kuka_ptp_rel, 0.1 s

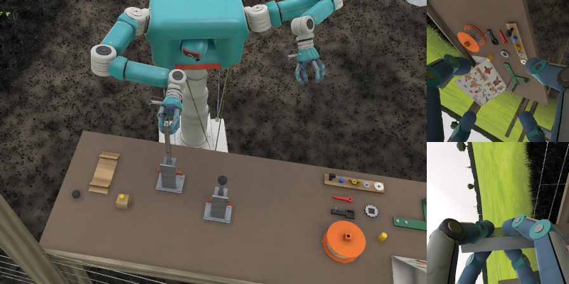R joints 96 45 -81 104 17 -89 -38, 633 -155 1210, 97 -22 -11, 8 71 -70, 19, tips 0 -14 122, 15 0 122, 0 18 123, -17 0 122. L joints 105 114 -80 136 80 -74 63, 405 431 1192, 68 19 -70, -68 -17 -71, 74, tips 0 44 123, 43 0 123, 0 -43 123, -43 0 123. Torso joints 461. Base. Camera 1534 -139 2458, -55 10 -83, 9 99 5

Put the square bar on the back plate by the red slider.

R: PTP_REL {A1 -0.24, A2 -0.25, A3 -0.17, A4 -0.12, A5 -0.52, A6 -0.29, A7 0.39}
R: GRIP(3.3)
L: GRIP(74.4)
